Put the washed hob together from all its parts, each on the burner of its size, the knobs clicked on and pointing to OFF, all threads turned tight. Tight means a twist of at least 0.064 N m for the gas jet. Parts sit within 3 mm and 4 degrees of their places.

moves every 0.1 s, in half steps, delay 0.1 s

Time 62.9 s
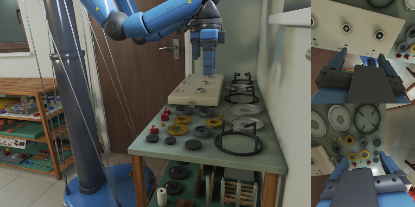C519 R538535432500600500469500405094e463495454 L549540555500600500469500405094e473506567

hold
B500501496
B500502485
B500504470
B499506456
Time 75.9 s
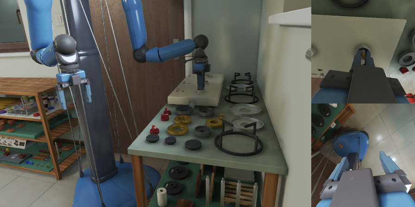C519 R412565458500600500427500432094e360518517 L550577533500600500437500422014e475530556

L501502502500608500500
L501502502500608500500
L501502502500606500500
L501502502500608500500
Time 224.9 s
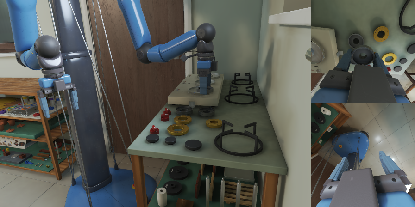C519 R405565439500600500427500432094e354518499 L544565476500600500460500408063e483526522

L529500603502504499500
L528500606500504500500
L527500604500504500500
L529500603503504500500
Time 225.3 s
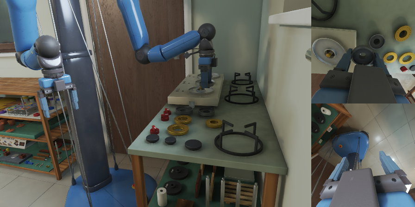C519 R405565439500600500427500432094e354518499 L550565500500600499457499410063e480528530

L528500603503504500500
L529500603502504499500
L530500605502504499500
L530500605
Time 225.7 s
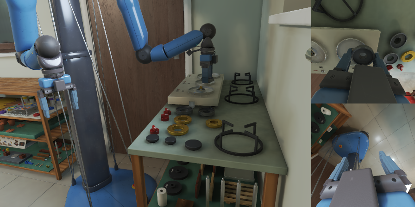C519 R405565439500600500427500432094e354518499 L557565525500600500454500411063e481528535

L528500606500504500500
L529500603
L529500603502504499500
L529498600
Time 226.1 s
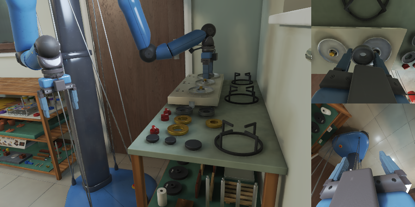C519 R405565439500600500427500432094e354518499 L563565548500600499451500413063e486527540

L527498594503504500500
L523500582
L520502567500502500500
L513508548500502500500
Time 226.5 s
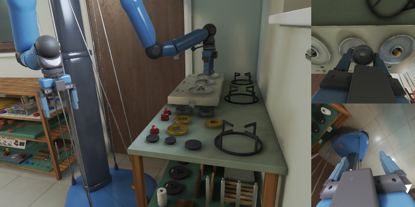C519 R405565439500600500427500432094e354518499 L568565566500600500449500414063e493524546

L508510531
L505510516
L503510508
hold
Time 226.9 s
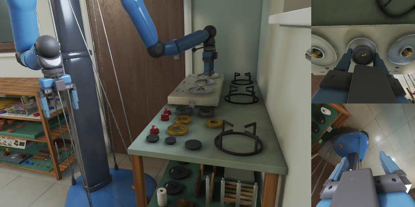C519 R405565439500600500427500432094e354518499 L569568571500600500449500414063e495524548

L500502500
hold
hold
L492504503
L486512508
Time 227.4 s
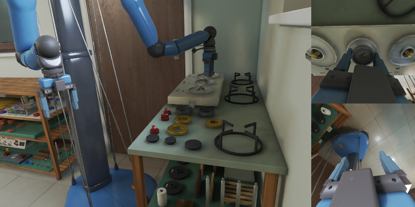C519 R405565439500600500427500432094e354518499 L569569571500600500449500414063e494524548

L479520513
L478524514
L482520509
L491514504
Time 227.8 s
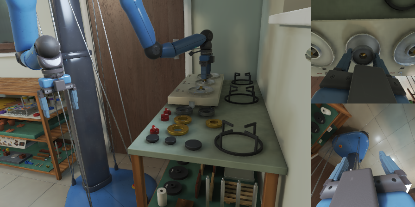C519 R405565439500600500427500432094e354518499 L565574574500600500449500414063e490525548

L497512502
L500514500
L500512500499500498500
L500510500
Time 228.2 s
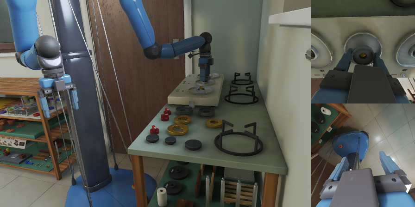C519 R405565439500600500427500432094e354518499 L564577574500600500449500414063e489525548

hold
hold
hold
L500502500
L500506500
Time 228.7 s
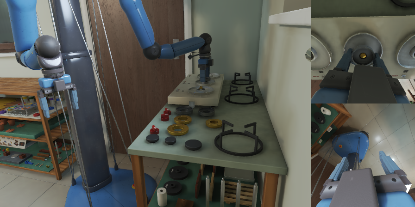C519 R405565439500600500427500432094e354518499 L564578574500600500449500414063e489526547

L500508500
L500508500500500500510
hold
hold
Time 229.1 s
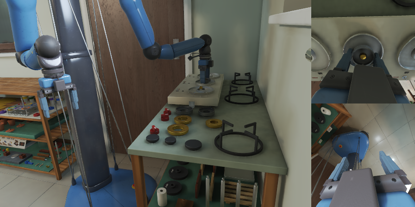C519 R405565439500600500427500432094e354518499 L564579574500600500449500414066e489526547

hold
hold
hold
L499488498
L499474498502500499512
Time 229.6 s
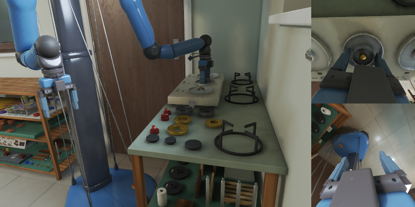C519 R405565439500600500427500432094e354518499 L564579574500600500449500414073e489526547

L500464493
L495464484501500502500
L494478468
L491492450
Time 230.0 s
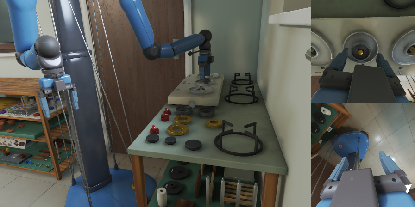C519 R405565439500600500427500432094e354518499 L564572570500600501449501414085e488526546

L486498426
L481498407
L481498400
L480500398
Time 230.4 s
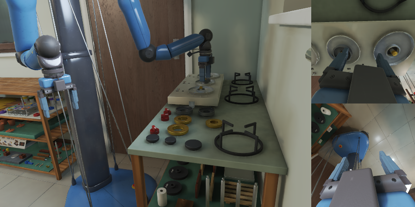C519 R405565439500600500427500432094e353518499 L561571554500600501449501414085e484528542

L480502398
L480500398
L480502398
L480506398
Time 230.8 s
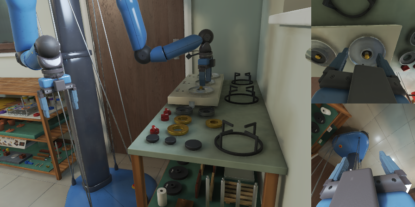C519 R405565439500600500427500432094e353518499 L555572528500600501449501414085e477529536

L480510398
L481512400
L481516400
L481520400
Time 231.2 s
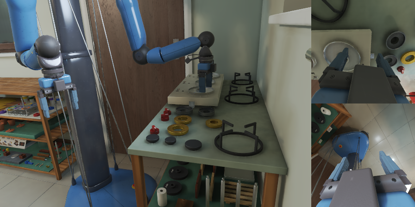C519 R405565439500600500427500432094e353518499 L551574506500600501449501414085e477529532

L482522401
L484522407
L488524422
L489524441
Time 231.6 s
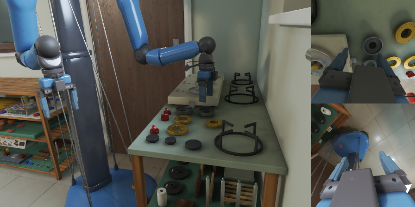C519 R405565439500600500427500432094e353518499 L547579488500600501449501414085e479528528

L494522465
L497518485
L499510496
hold
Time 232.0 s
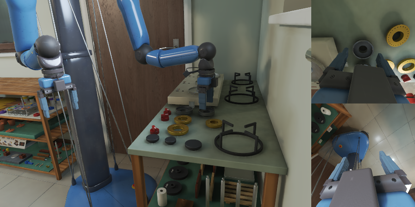C519 R405565439500600500427500432094e354518499 L546584481500600501449501414085e480528526

hold
hold
L500510500
L501522502498500501500
L500530503
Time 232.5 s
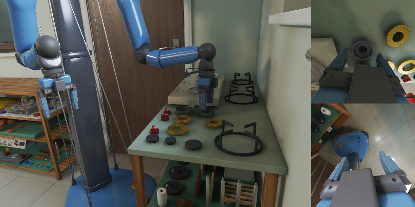C519 R405565439500600500427500432094e354518499 L546585481500600500449500414085e480528526

L500532500
L500528500499500498500
L500522500
L498512501
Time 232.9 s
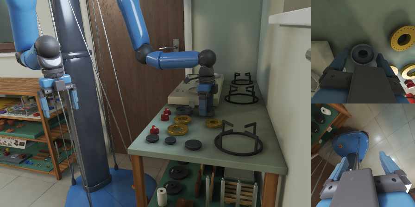C519 R405565439500600500427500432094e354518499 L546592481500600500449500414085e480528526

hold
L500500500
L500500500500500500460
L500500500500500500460
L500500500500500500460
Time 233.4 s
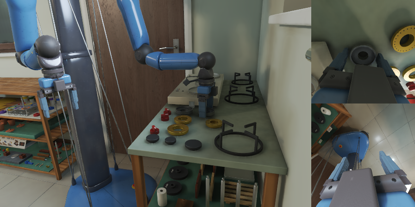C519 R405565439500600500427500432094e354518499 L546593481500600499449500414085e480528526

L500500500500500500460
L500500500500500500460
L500500500500500500490
L500500500500500500490
L500500500500500500490
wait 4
L500486503
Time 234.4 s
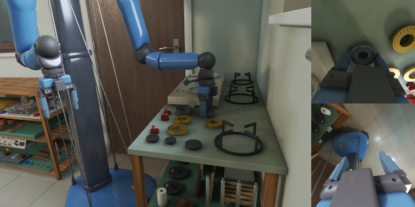C519 R405565439500600500427500432094e354518499 L546593481500600499449500414070e480528526

L502468509501500502500
L506446528
L510428547
L511420562
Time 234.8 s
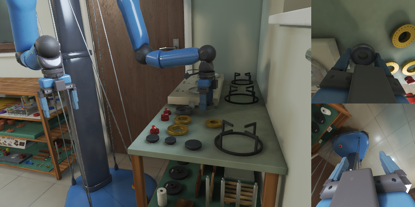C519 R405565439500600500427500432094e354518499 L547584486500600500449500414070e479528527

L513422572
L514434584
L517448594
L518468599
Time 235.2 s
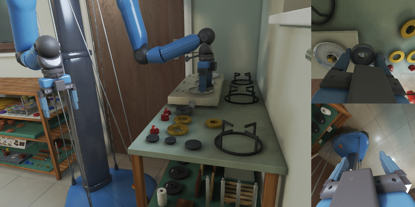C519 R405565439500600500427500432094e354518499 L550568502500600499449499414070e478528531

L518484599
L516494590
L514500574502500499500
L512506553
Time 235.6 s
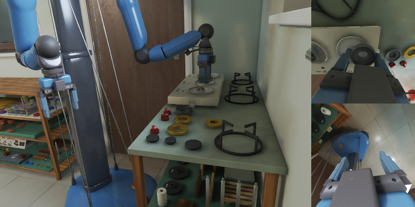C519 R405565439500600500427500432094e354518499 L554565523499600499449499414070e478529535

L508512534
L504514519
L502512509
L500506503
